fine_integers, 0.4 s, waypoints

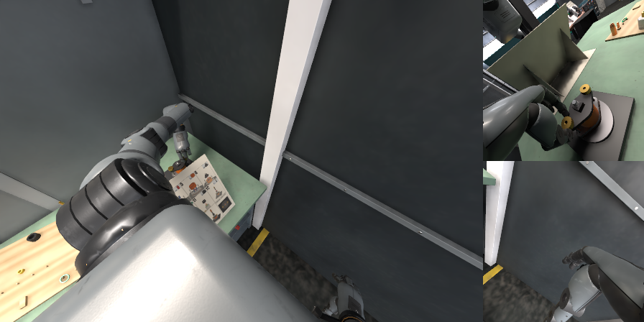R 293 -197 834, 1 1 -100, 100 0 1, 96, tips 17 -13 122, 29 106 123, 6 107 125, -18 107 121. L 327 617 901, -2 -6 -100, 50 87 -6, 11, tips 16 -28 123, 25 -65 125, 6 -45 64, -14 -43 56. Base. Head 40 52. Camera 108 49 1543, 48 40 -78, 64 -77 0
29347,-19697,83417,-22207,-22220,-170,9600,1684,-1275,12192,2906,10600,12348,560,10704,12460,-1797,10683,12107,32748,61678,90054,8080,30334,-983,1053,1602,-2791,12333,2514,-6503,12488,560,-4485,6382,-1360,-4325,5600,0,0,0,6984,9002

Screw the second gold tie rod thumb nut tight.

29328,-19757,83434,-22215,-22213,2,9600,1682,-1267,12195,2905,10594,12351,560,10697,12462,-1797,10676,12109,32659,61639,90031,7957,30368,-1024,1845,1700,-2170,12318,2515,-6905,12431,560,-4466,7030,-1356,-4042,6296,-1,1,7,6975,8999
